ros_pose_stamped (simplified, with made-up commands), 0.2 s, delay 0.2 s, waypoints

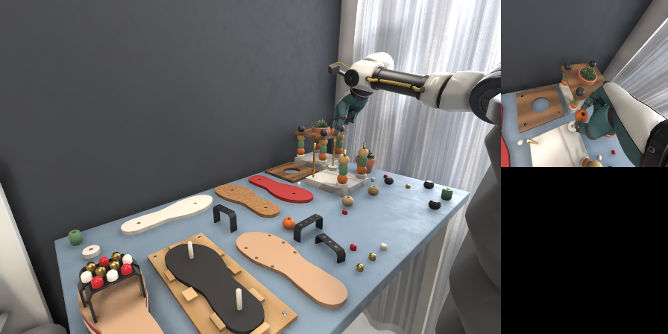R 564 -498 161, 20 22 -95, 64 -76 -4, 14, tips 15 25 124, 16 64 126, 6 45 63, -10 42 56, -22 42 51. Base. Camera 133 293 346, 69 -64 -33, -69 -72 -4
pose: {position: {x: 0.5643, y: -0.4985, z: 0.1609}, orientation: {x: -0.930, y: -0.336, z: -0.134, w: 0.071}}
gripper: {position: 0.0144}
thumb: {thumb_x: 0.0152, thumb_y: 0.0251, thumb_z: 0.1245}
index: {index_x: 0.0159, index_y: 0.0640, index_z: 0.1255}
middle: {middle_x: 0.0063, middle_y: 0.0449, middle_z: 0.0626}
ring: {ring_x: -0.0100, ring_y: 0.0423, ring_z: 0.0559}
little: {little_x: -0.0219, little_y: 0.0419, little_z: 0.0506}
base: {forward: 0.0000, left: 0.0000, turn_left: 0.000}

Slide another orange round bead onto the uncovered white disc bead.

pose: {position: {x: 0.5634, y: -0.4989, z: 0.1536}, orientation: {x: -0.929, y: -0.336, z: -0.136, w: 0.068}}
gripper: {position: 0.0006}
thumb: {thumb_x: 0.0153, thumb_y: 0.0360, thumb_z: 0.1223}
index: {index_x: 0.0171, index_y: 0.0547, index_z: 0.1222}
middle: {middle_x: 0.0063, middle_y: 0.0450, middle_z: 0.0626}
ring: {ring_x: -0.0101, ring_y: 0.0426, ring_z: 0.0557}
little: {little_x: -0.0213, little_y: 0.0414, little_z: 0.0509}
base: {forward: 0.0006, left: -0.0001, turn_left: -0.001}
